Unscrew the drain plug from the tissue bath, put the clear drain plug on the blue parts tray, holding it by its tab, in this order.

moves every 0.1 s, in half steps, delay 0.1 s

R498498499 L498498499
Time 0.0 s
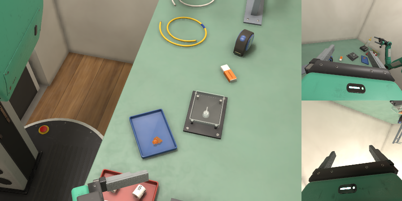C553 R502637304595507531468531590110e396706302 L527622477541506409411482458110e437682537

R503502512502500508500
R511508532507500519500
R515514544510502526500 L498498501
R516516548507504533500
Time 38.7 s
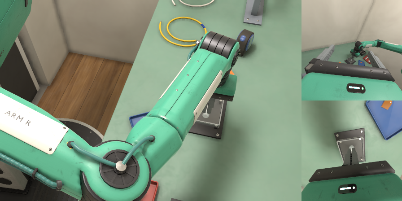C553 R534686385500600500400500501002e484621306 L527600477541506409411482459110e437659537

R497498497500394500500
R497496497500394500500
R497496497500392500500
R499496496499392498500
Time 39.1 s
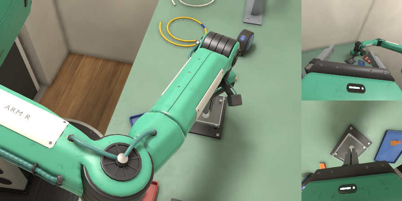C553 R534686385499600500431499428002e485617306 L527600477541506409411482459110e437659537

R499496496499392498500
R499496496499394498500
R499496496499394498500
R499496498499392498500
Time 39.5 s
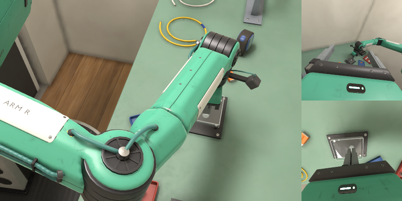C553 R534686385499600500506500400002e486614306 L527600477541506409411482458110e437659537

R499496498499392498500
R499496498499400498500
R499496498499438498500
hold
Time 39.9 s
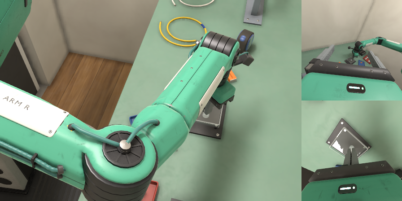C553 R534686384499600499567500426002e487612306 L527600477541506409411482459110e437659537

hold
hold
R499496498502500499527
hold
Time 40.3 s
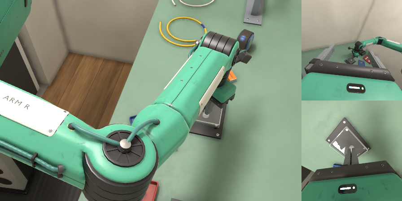C553 R534686384499600500568500426014e487612306 L527600477541506409411482458110e437659537

R498498499
hold
R498500499500524500500
R498500499500568500500
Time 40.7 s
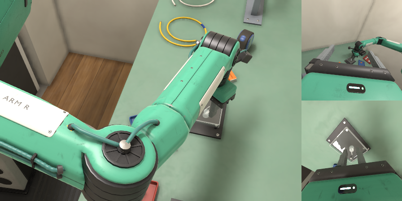C553 R534686384500600500562500422029e487612306 L527600477541506409411482458110e437659537

R498498499500598500500
R498498499500606500500
R498498499500606500500
R498500499501606502500
